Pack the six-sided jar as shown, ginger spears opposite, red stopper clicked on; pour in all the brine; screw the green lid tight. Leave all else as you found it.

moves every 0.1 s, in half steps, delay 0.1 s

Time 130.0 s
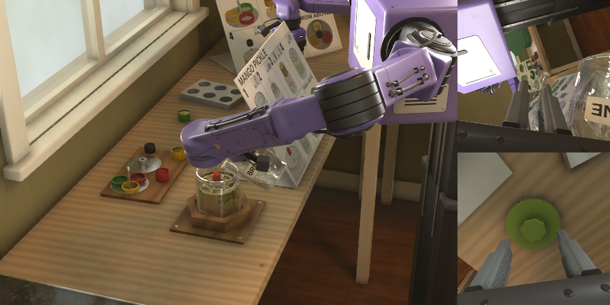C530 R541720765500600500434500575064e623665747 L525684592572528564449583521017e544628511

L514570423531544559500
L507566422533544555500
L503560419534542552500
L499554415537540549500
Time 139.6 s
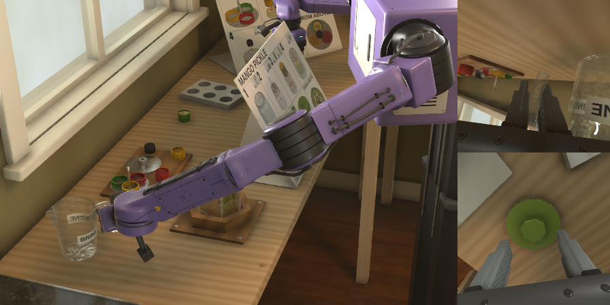C530 R541720765500600500434500575064e623666747 L433727589465553577409501458017e525657537

R502538499500484500500e500484504
R502562499e499484507
R500572500e496488509 L501500497
R500568500e495494507 L506492486
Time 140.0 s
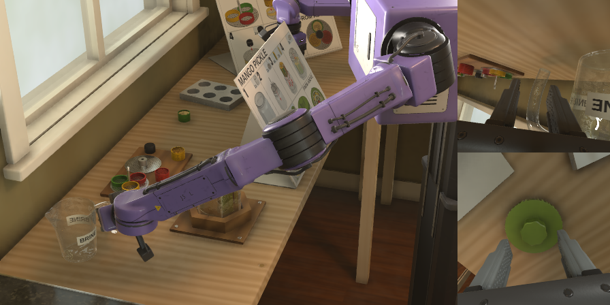C530 R541726765500600500429500571064e623664748 L433727589465553577409501458038e525656538

R500554500e495502503 L512482471
R502532499 L522468452
R502516499 L529456435e536468431
L538446422
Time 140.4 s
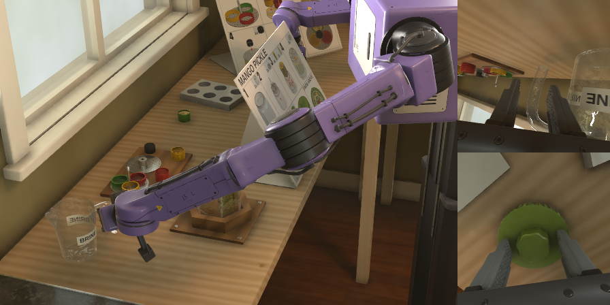C530 R541734765500600500429500570064e622664748 L435724585465553577409501458038e527653531

L542436413
L550422411
L556410412
L559404422
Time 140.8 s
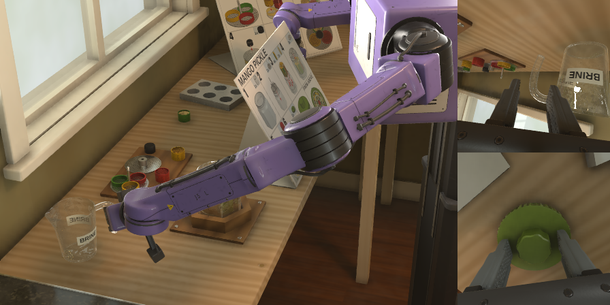C530 R542735765500600500429500570064e622664748 L441714571464553577410501457038e537645518

L558408434
L548424450
L536444465
L521466480
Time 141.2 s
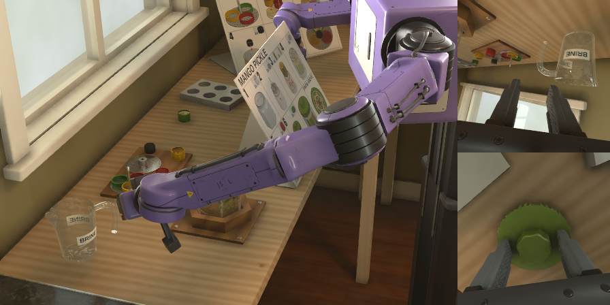C530 R542735765500600500429500570064e622664748 L450700561464553577410501457038e547637509

hold
hold
hold
hold
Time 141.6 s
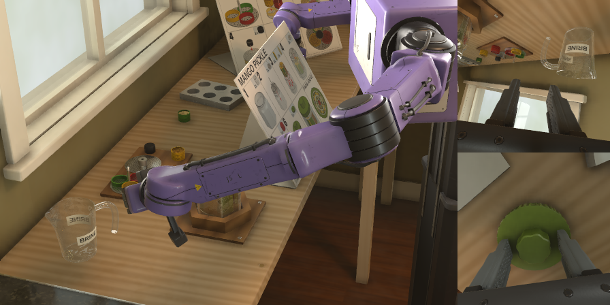C530 R542735765500600500429500570064e622664748 L452697559465553577409501458038e549637508

L500500500
R500500500500498500460
R500500500500498500460
R500500500500500500460
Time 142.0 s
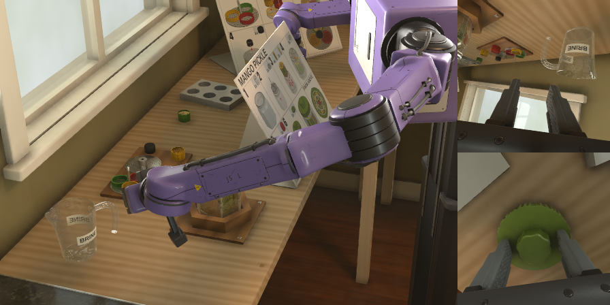C530 R542735765500600500429500570042e622664748 L452697559465553577409501458038e549637508

R500500500500500500490
R500500500500500500490
R500500500500500500490
hold
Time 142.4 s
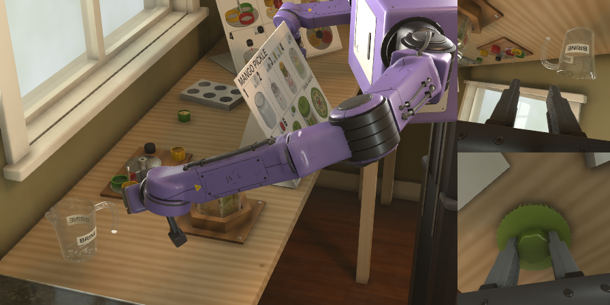C530 R542735765500600500428500570041e622664748 L452697559465553577409501458038e548637508

hold
hold
hold
hold
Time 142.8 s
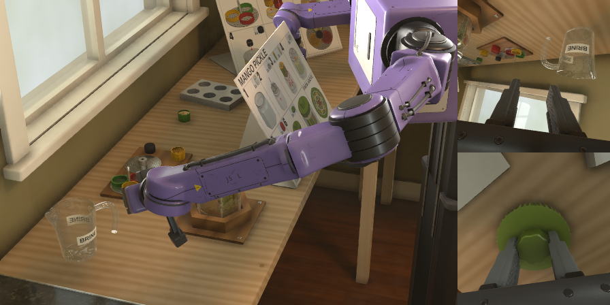C530 R542735765500600500429500570041e622664748 L452697559465553577409501458038e548637508

hold
hold
hold
hold
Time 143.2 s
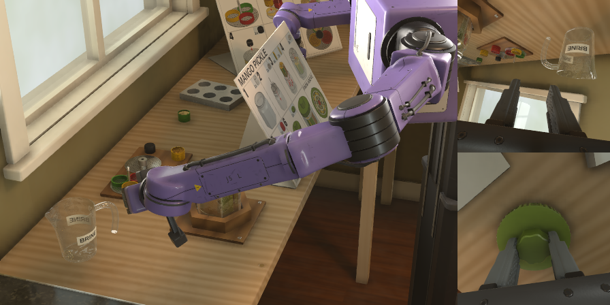C530 R542735765500600500429500570041e622664748 L452697559465553577409501458038e548637508

hold
hold
R499476503
R496448509500498500500
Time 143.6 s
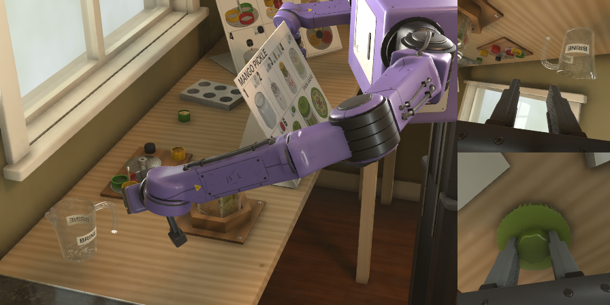C530 R542735765500600500429500570041e622664748 L452697559465553577409501458038e548637508

R479416529500486500500
R461398545500474500500
R434398541500454500500
R413408518500442500500
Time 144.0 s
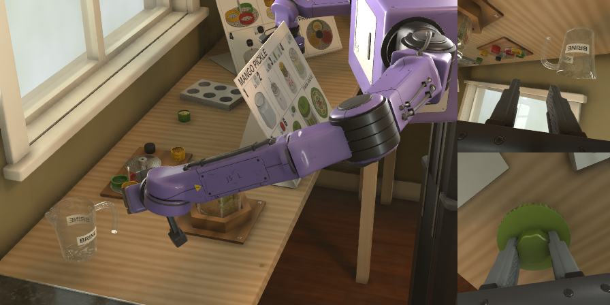C530 R538722769499600500423500564041e619657753 L452697559465553577409501458038e548637508

R395422476502430499500
R387430435502426499500
R389438400500428500500
R392442380500430500500
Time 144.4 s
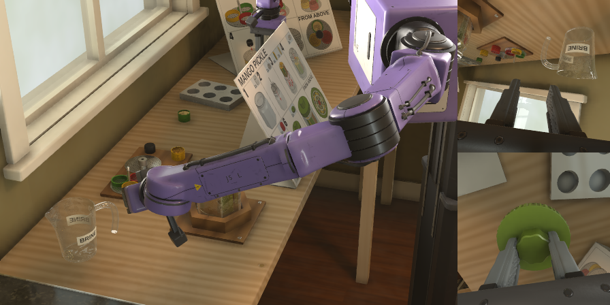C530 R522710766500600500405500532041e604650762 L452697559465553577409501458038e548637508

R402448368498432501500
R410450362500430500500
R421452354498428501500
R429454347498426501500
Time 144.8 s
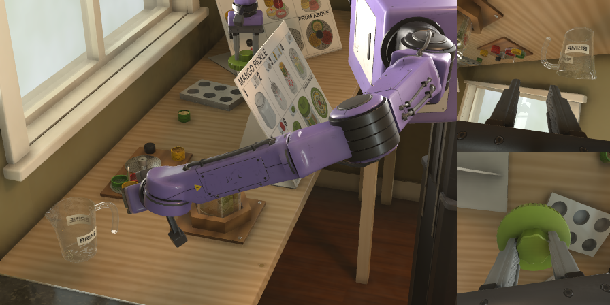C530 R507702745500600501400500495041e586643766 L452697559465553577409501458038e549637508

R440458342498422501500
R445460339498420501500
R452466335498420501500
R454470334498422501500
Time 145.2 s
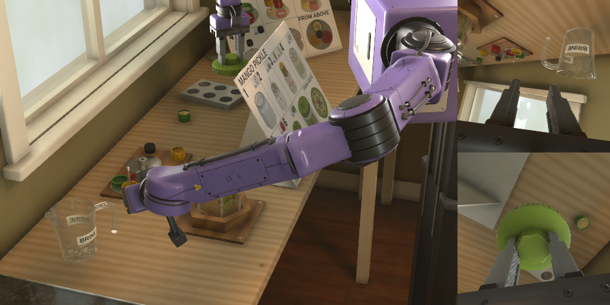C530 R497695721500600501411501454041e566632764 L452697559465553577409501458038e549637508

R458474333498422501500
R459478330498422501500
R460482329498424501500
R460484329498424501500
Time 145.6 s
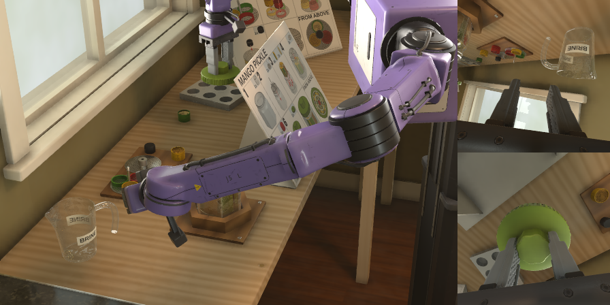C530 R491691695500600501438501421041e544622753 L452697559465553577409501458038e549637508

R462488328498424501500
R467492328498422501500e392480383
R470498326498422501500
R477504327498422501500
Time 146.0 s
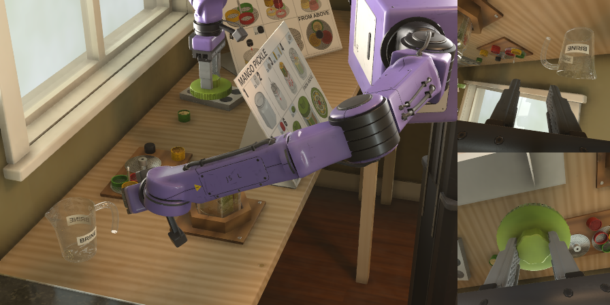C530 R485689668500600501476501403041e526617735 L452697559465553577409501458038e548637508

R488512326498426501500
R501520328498432501500
R519534337498444501500
R534544354498458501500
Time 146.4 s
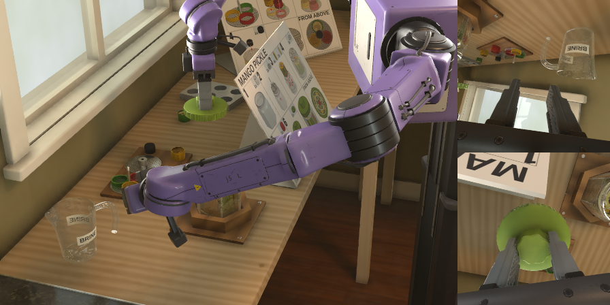C530 R483691641500600501515501401041e515618713 L452697559465553577409501458038e548636508

R543548383496474502500
R542544415496486502500
R529532451
R515518476
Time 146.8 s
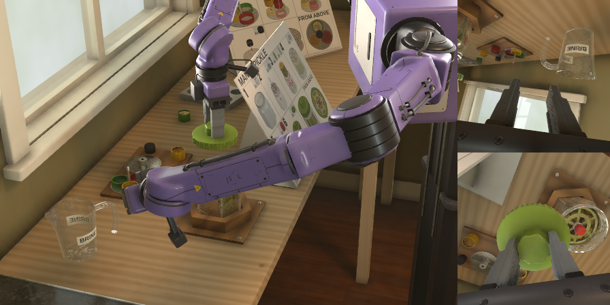C530 R490698623500600501530501405041e512622700 L452697559465553577409501458038e548637508

hold
hold
hold
hold
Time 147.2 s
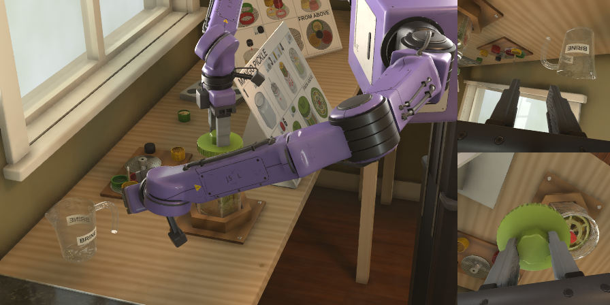C530 R491700621499600500531500405041e512622699 L452697559465553577409501458038e548637508

hold
R498500483
R496500466
R495500442
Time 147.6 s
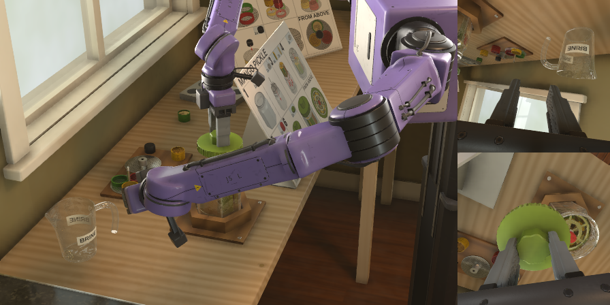C530 R491700620499600500530500405041e512623697 L452697559465553577409501458038e548637508

R493502429
R493502429500500500500
R494504436
R496508453
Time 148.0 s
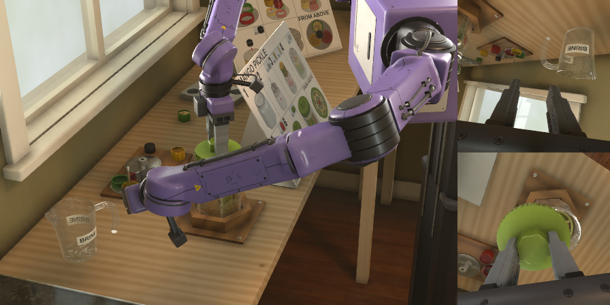C530 R490700610500600501530501405041e512624686 L452697559465553577409501458038e548637508

R498512465
R497522481
R497528490
R499532498
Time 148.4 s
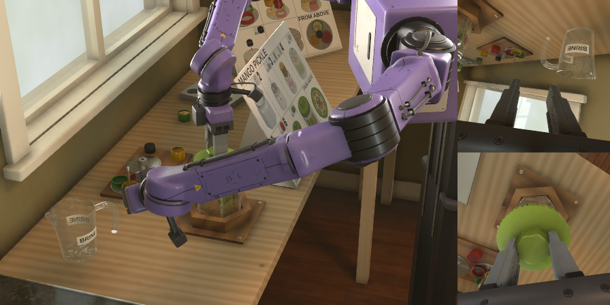C530 R489702604500600500530500405041e512627682 L452697559465553577409501458038e548637508

R500530500
R501520502
hold
R500504500500500500500
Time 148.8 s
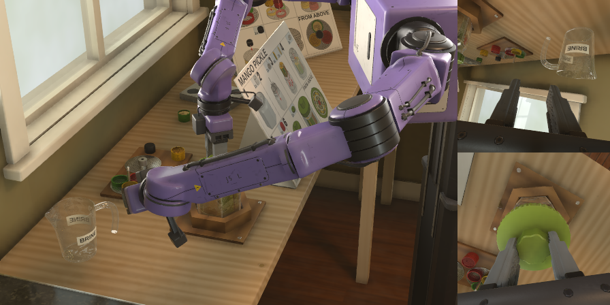C530 R489707604500600500530500405041e512629681 L452697559465553577409501458038e548637508

R500500500
hold
hold
R500502500500546500500
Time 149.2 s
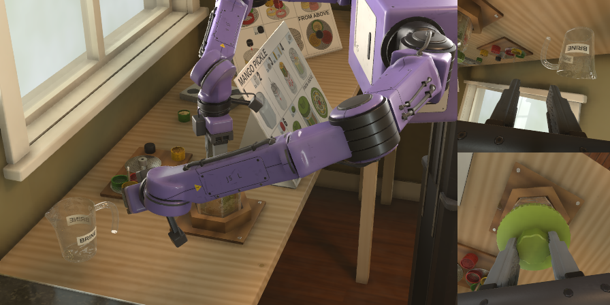C530 R489707604500600500530500405041e512629681 L452697559465553577409501458038e548637508

R500502500500592500500
R500502500500632500500
R501502502500646500500
R501502502500650500500e497520508
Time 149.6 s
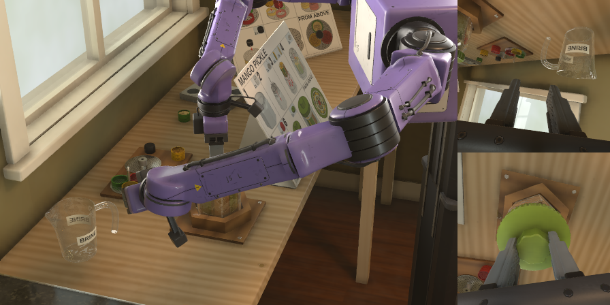C530 R489707604500600500485500401041e512630682 L452697559465553577409501458038e548637508

R501502502500652500500
R500504500500654500500
R500504500498654501500
R500504500498654501500
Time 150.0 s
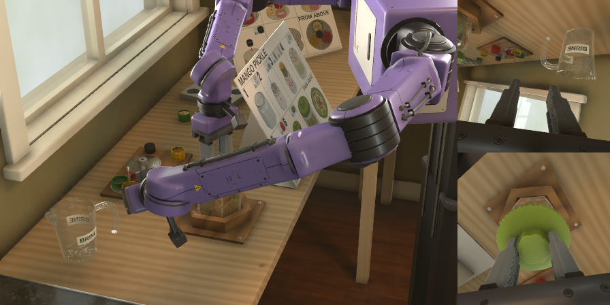C530 R489707604500600500417500444041e511633683 L452697559465553577409501458038e549637508

R500504500498652501500
R500504500498652501500
R500504500498652501500
R500504500499654503500e500532509
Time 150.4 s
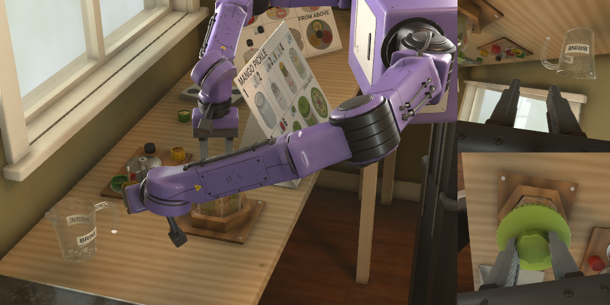C530 R490707604500600500403500523041e511636684 L452697559465553577409501458038e549637508

R500504500499654503500
R498504501499654503500
R498504501501652502500
R498504501501652502500
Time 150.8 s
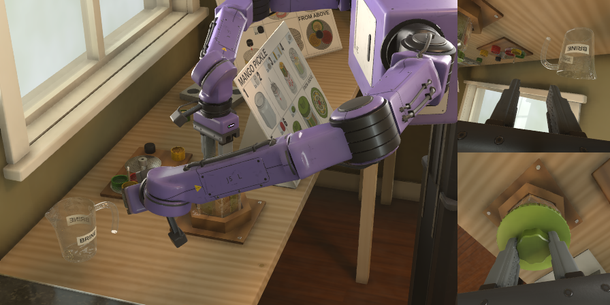C530 R490708604500600500451500587041e511641684 L452697559465553577409501458038e549637508

R498504501501652502500
R498504501501654502500
R498504501501654502500
R498504501501654502500
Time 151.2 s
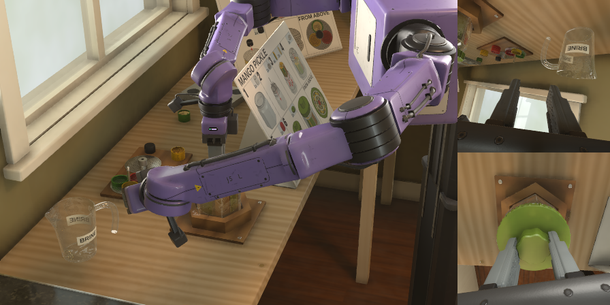C530 R490708604500600500531500595041e511645684 L452697559465553577409501458038e549637508

R498504501501652502500
R498504501501652502500
R498504501501652502500
R498504501501654502500
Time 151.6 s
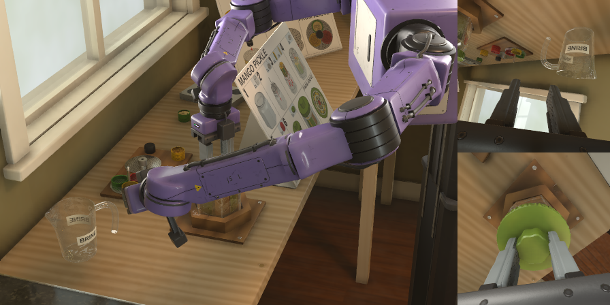C530 R490708604500600500591500542041e512650684 L452697559465553577409501458038e549637508

R499504503501646502500
R499504503501608502500
R499504503501562502500
hold
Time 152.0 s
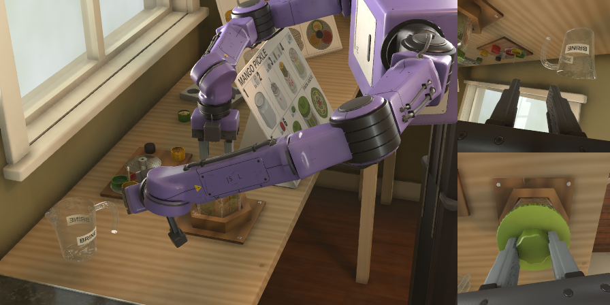C530 R489708604500600500596500472041e513654684 L452697559465553577409501458038e549637508

hold
hold
hold
R499502503501500502513
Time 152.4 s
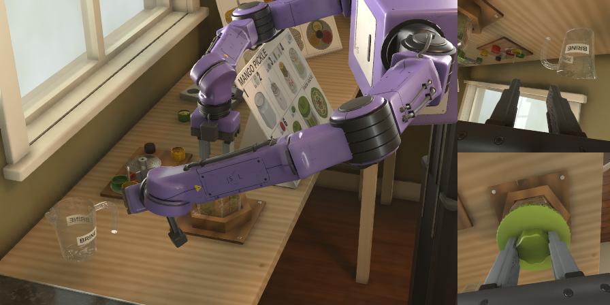C530 R489708604500600500594500465041e513654684 L452697559465553577409501458038e549637508

R499502503500500500500
R500498500500494500500
R502496499500482500500
R502496499500442500500
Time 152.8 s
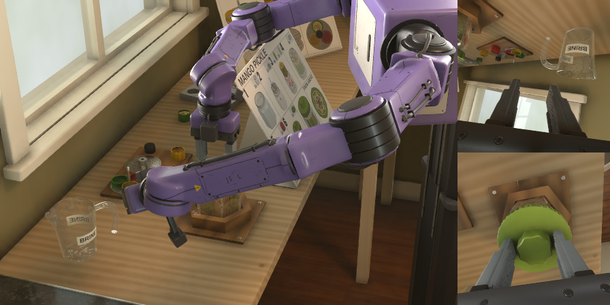C530 R489708604500600500594500466054e513654684 L452697559465553577409501458038e549637508

R502498499500398500500
R500498500500364500500
R498498501500348500500
R499498503500344500500
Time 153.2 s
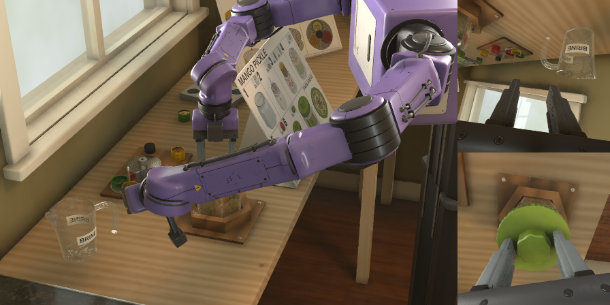C530 R490708604500600501598500518054e512650684 L452697559465553577409501458038e549637508

R501500502500342500500
R501500502500342500500
R500500500500342500500
R500500500500342500500
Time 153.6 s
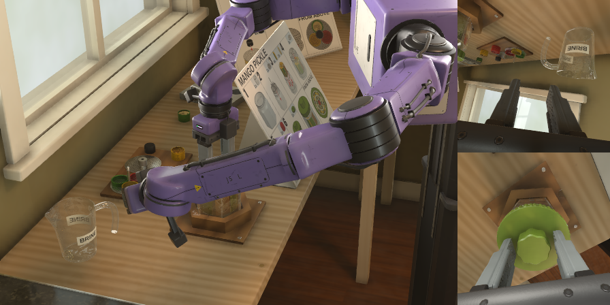C530 R490708604499600500551500586054e511645685 L452697559465553577409501458038e549637508

R500498500500342500500
R500498500500342500500
R501498502500342500500
R499500503500342500500
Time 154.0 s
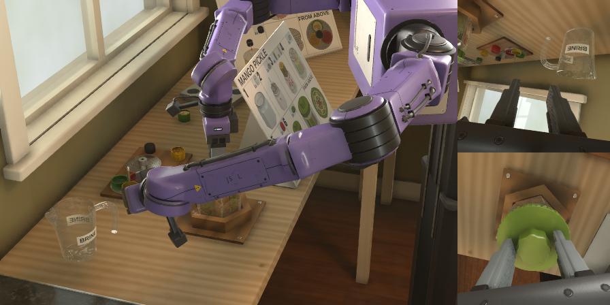C530 R490708604499600500468500595054e511640684 L452697559465553577409501458038e549637508

R498500501500340500500
R498500501500340500500
R500500500500342500500
R500500500500342500500
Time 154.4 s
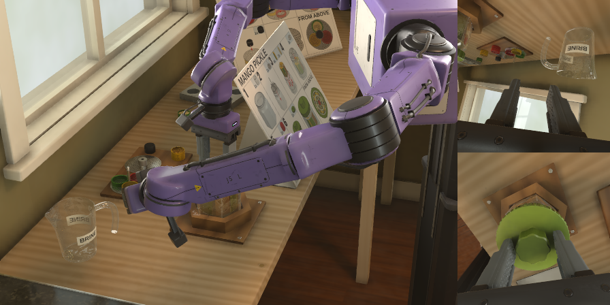C530 R489708604500600500407500537054e511636684 L452697559465553577409501458038e549637508

R500502500500350500500
R500502500500390500500
R500502500500436500500
hold
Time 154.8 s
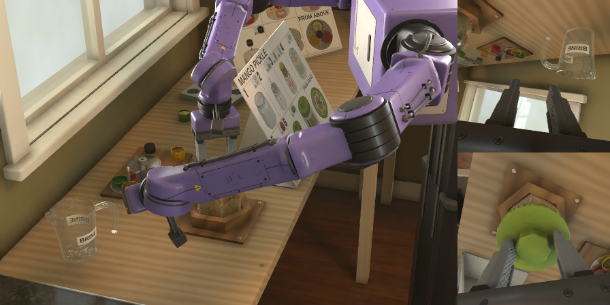C530 R489708604500600500407500464054e511633683 L452697559465553577409501458038e549637508

hold
hold
hold
R500498500500500500460
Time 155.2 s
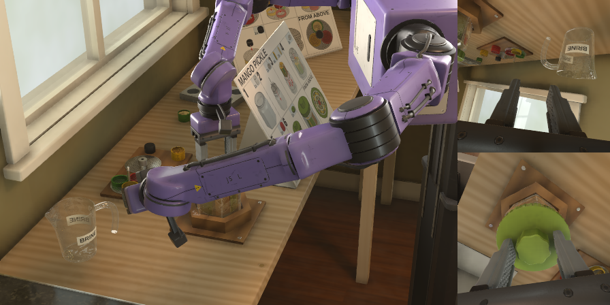C530 R489708604500600499409500458054e511633683 L452697559465553577409501458038e549637508

R500500500500500500460
R500500500500500500490
R500500500500500500490
R498500501500500500490
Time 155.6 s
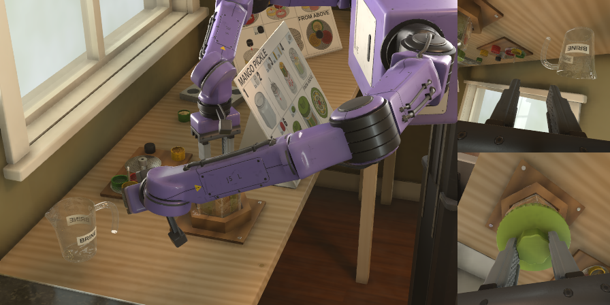C530 R489708604500600500409500458041e511633683 L452697559465553577409501458038e549637508

hold
hold
hold
hold
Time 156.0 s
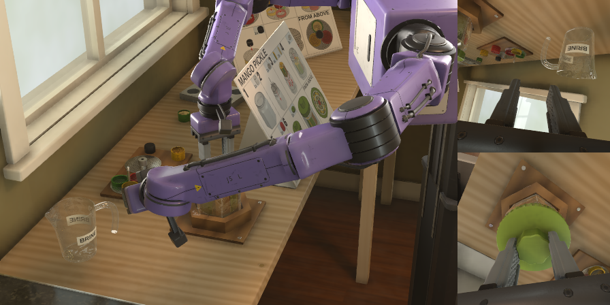C530 R489708604500600500409500458041e511633683 L452697559465553577409501458038e549637508

R500500500500508500500
R500500500500544500500e498514501
R500502500500586500500
R501502502500620500500
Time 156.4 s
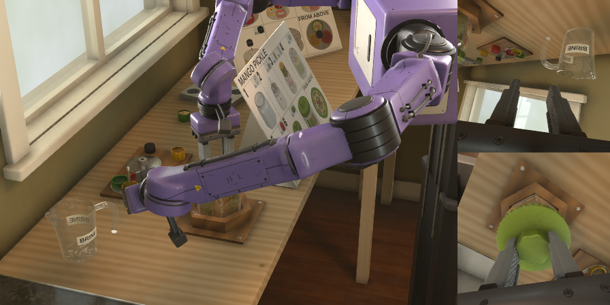C530 R489708604500600500406500467041e511635683 L452697559465553577409501458038e549637508

R499502503500636500500
R499502503500640500500
R499502503500642500500
R499502503500642500500
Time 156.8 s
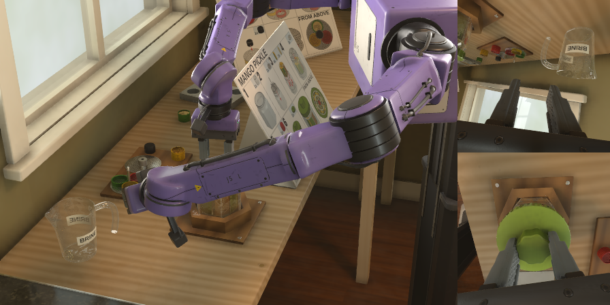C530 R490708604500600500407500537041e511638684 L452697559465553577409501458038e549637508

R501502502500644500500
R498502501500644500500
R498502501500642500500
R498502501500628500500
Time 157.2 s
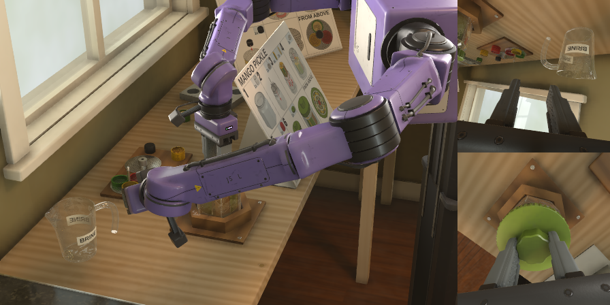C530 R490708604500600500460500592041e511641684 L452697559465553577409501458038e549637508

R499502503501612502500
R499502503501598502500
R499502503501588502500
R499502503500566500500
